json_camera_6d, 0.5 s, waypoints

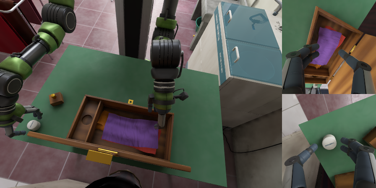R -463 124 588, -8 46 88, 42 -79 45, 60, tips 0 -39 146, 12 38 147, -12 37 146. L 51 84 515, -11 61 78, 14 79 -60, 50, tips 0 34 146, 12 -33 147, -12 -33 147. Base. Camera 651, 8 -47 -88
{"right": {"position": [-0.463, 0.124, 0.588], "rotation": [-0.906, -0.403, 0.134, 0.417, -0.789, 0.452], "gripper": 0.060, "thumb": [0.000, -0.039, 0.146], "index": [0.012, 0.038, 0.147], "middle": [-0.012, 0.037, 0.146]}, "left": {"position": [0.051, 0.084, 0.515], "rotation": [0.985, -0.044, 0.168, 0.138, 0.789, -0.599], "gripper": 0.050, "thumb": [0.000, 0.034, 0.146], "index": [0.012, -0.033, 0.147], "middle": [-0.012, -0.033, 0.147]}, "base": [0.000, 0.000, 0.000]}

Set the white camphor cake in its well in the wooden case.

{"right": {"position": [-0.464, 0.130, 0.598], "rotation": [-0.905, -0.403, 0.134, 0.417, -0.787, 0.454], "gripper": 0.053, "thumb": [0.000, -0.034, 0.146], "index": [0.012, 0.033, 0.147], "middle": [-0.012, 0.032, 0.146]}, "left": {"position": [0.051, 0.084, 0.515], "rotation": [0.985, -0.044, 0.169, 0.138, 0.789, -0.599], "gripper": 0.050, "thumb": [0.000, 0.034, 0.145], "index": [0.012, -0.033, 0.147], "middle": [-0.012, -0.033, 0.147]}, "base": [0.000, 0.000, 0.000]}
